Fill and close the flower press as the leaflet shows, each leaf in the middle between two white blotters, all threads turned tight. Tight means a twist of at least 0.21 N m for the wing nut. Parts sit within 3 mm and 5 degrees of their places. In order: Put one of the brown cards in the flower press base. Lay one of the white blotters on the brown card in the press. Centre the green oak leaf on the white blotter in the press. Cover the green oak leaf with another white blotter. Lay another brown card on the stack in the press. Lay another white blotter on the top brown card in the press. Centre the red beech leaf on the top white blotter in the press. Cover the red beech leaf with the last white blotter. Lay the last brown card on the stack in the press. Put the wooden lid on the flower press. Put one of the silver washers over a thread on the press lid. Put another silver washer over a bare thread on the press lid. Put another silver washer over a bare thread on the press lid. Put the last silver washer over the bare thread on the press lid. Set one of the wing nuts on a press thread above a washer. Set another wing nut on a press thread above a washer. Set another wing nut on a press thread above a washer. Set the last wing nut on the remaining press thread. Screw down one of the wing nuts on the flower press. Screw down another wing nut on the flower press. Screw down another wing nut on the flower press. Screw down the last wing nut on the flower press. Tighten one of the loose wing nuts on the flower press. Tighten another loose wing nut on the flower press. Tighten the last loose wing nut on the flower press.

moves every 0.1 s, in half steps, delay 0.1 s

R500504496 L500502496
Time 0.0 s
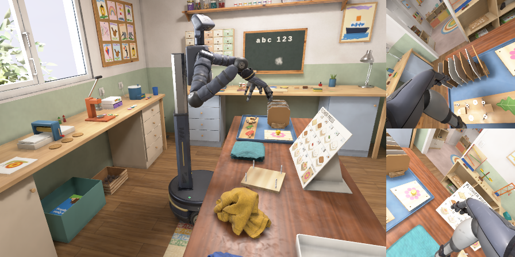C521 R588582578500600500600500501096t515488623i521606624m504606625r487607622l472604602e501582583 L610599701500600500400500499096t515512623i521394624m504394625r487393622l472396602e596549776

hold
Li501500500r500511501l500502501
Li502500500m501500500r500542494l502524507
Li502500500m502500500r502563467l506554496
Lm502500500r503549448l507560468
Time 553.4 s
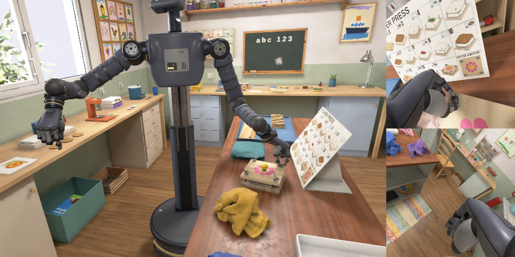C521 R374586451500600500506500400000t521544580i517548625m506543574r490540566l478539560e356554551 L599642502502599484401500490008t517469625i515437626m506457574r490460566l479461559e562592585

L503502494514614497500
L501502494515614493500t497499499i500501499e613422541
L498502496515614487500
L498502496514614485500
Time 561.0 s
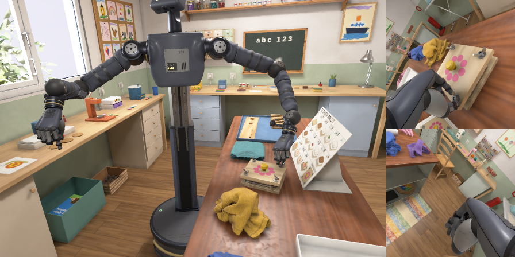C521 R375587451499600500506500400000t521544580i517548625m506543574r490540566l478539560e356554551 L598642502513598486578499563005t516468624i516439625m506456571r490460563l479460557e611544582

Lt499498500i500502500r500499499l500500499e494516516
Lt499497500i500502500e492520519
Li500503499e492522519
Lt499498499i500502499e488526521
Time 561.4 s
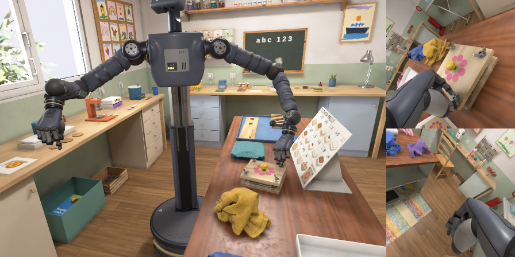C521 R375587451499600500506500400000t521544580i517548625m506543574r490540566l478539560e356554551 L598642502512598486578499563004t516467624i516440625m506456569r490459561l479460556e610547584

Lt499499500i500501500e486528521
Li500499500m500500501r500500501l500500501e484528519
Lt499500500m500500502e484528519
Lr500500502
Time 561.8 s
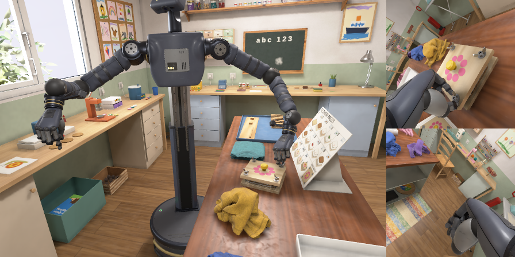C521 R375586451499600500506500400000t521544580i517548625m506543574r490540566l478539560e356553551 L598642502512598486578499563005t516467625i516439625m506456570r490459562l478460556e607554589

Lm500500502l501500501
hold
Lt499500500r500501501l501501501
Lm500500501
hold
L502502498500490500500
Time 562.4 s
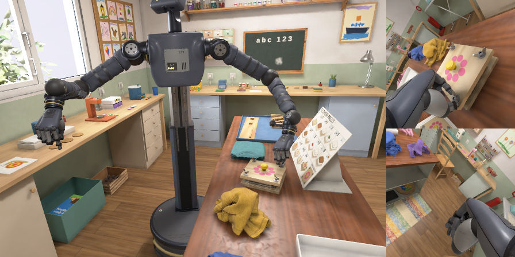C521 R375587451499600500506500400000t521544580i517548625m506543574r490540566l478539560e356554551 L598642502513598486578499563006t516468624i516439625m506456572r490460564l479461558e606556590

L502502498500468502500t500499500
L502502498500448502500t500501500i500499500m500500499
L500500498502444502500t500502500e511478515
L498496498502446504500t500503500i500498500m500500501r500500501e500498522
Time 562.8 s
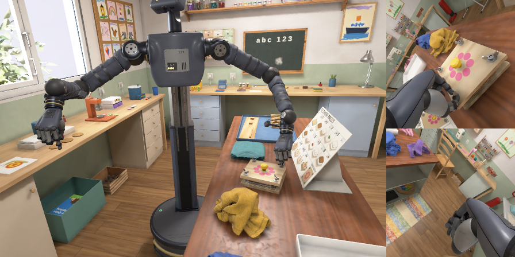C521 R375587451499600500506500400000t521544580i517548625m506543574r490540566l478539560e356554551 L598642502515598490558500581006t516468624i516439625m506456572r490460564l479461558e607553591

L496492496501442506500l500500501e478530536
L498490496501436506500t499501500m500500502r500500501e457558546
L504488496501422508500i499499501r500500501l500500501e433584548
L508484499501402514500e402608541
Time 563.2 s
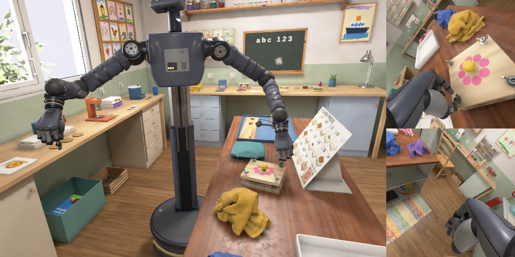C521 R375586451499600500506500400000t521544580i517548625m506543574r490540566l478539560e356553551 L597639501513599497518500598009t515470624i516437625m506456574r490460565l479461559e603559598

L510484499498386518500t500497500e377618522
L508492501494380518500t500498500i500502500e364610495
L506500501488380517500
L504504502486382515500
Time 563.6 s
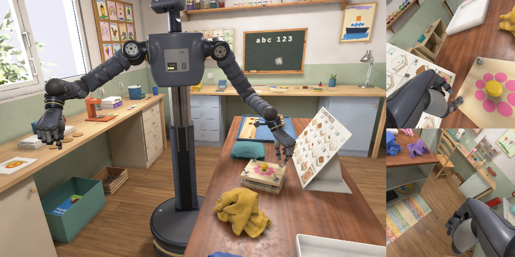C521 R375586451499600500506500400000t521544580i517548625m506543574r490540566l478539560e356554551 L598636502500600499440501580007t515469624i515437626m506456574r490460566l479461559e579582603

L500506504485382511500e370558435
L496504504485380507500e412534429
L494506501488380503500e467512424
L496506500490380499500e495500411
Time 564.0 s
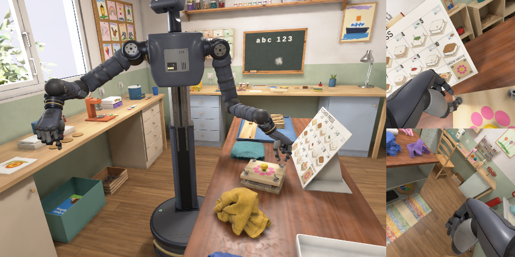C521 R374587451499600500506500400000t521544580i517548625m506543574r490540566l478539560e356554551 L599636502499599485400500505007t515469624i515438626m506456574r490460566l479461559e554594591

L498504498496380498500e481496390
L498504496500380498500
L495512493504402500500
L492532495504448502500
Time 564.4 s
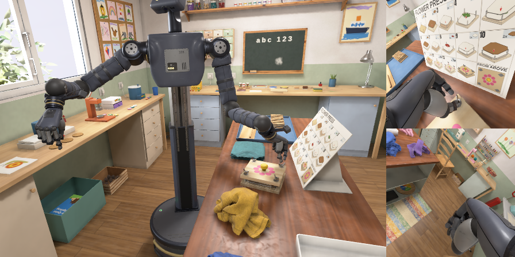C521 R375586451499600500506500400000t521544580i517548625m506543574r490540566l478539560e356554551 L599636502514598486431500427007t515469624i515438626m506456574r490460566l479461559e549594570

L496540498502506502500
L504526502500564500500e525514575
L508508505500602500500e558514622
L506502503502616502500e578500630
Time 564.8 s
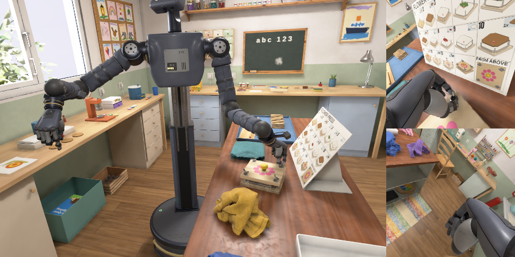C521 R374587450500600500506500400000t521544580i517548625m506543574r490540566l478539560e356554551 L599642502512598486420501440007t515469625i515438626m506456574r490460566l479461559e548593568

L502502498508618503500
L503502494512616501500e595464596
L501502494514616499500i500500499
L499502494517616496500
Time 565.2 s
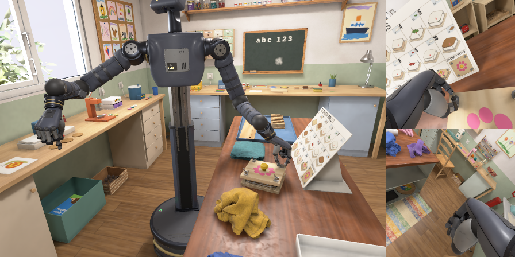C521 R375587451500600500506500400000t521544580i517548625m506543574r490540566l478539560e356554551 L599642502499599488402501520008t516470625i515437626m506456574r490460566l479461559e566590592

L498502496517616492500t498498499e619418536
L498502496515616487500
L498502498511594489500
L500500498505550494500t499497499i500502499
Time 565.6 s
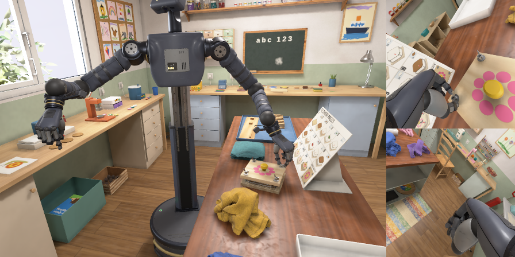C521 R375586451500600500506500400000t521544580i517548625m506543574r490540566l478539560e356554551 L598642502503600501449500586008t516469624i515437625m506456574r490460566l479461559e589575600

Lt500493498i501506498m500500498r500500498l500499499
Lt500491498i501507498m500500497r500500497l501500497
Lm500500497r500500497l501500497
Lt499498500i500502500m500500497r500500497l501500497
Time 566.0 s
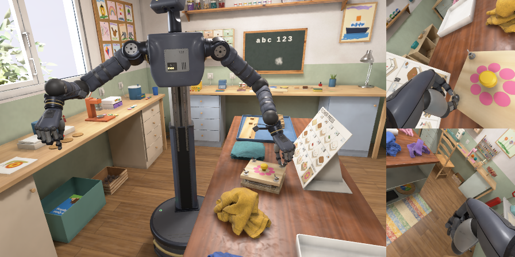C521 R375587451499600500506500400000t521544580i517548625m506543574r490540566l478539560e356554551 L598642502505600502461500592002t516465623i516440624m506456572r490460563l479461557e595569599

Li500501500m500500497r500500497
L500504496t499500500i500499500m500500497r500499498l500499498
Lm500500497
Lm500500499
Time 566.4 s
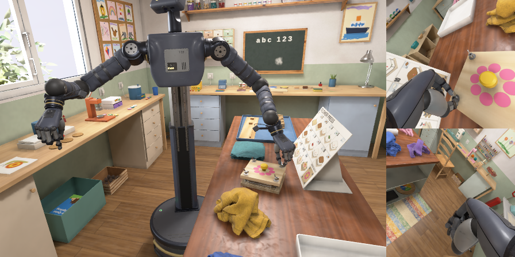C521 R375587451499600500506500400000t521544580i517548625m506543574r490540566l478539560e356554551 L598642501504600502461500592003t516466624i516440624m506456568r490460560l479460554e595569599

Lt500498499i500501500
hold
L500500498t500498500
L500486500t500499500i500501500
L500466498t499503501i499498501m500501506r500500505l500501504
L499452492500494500500
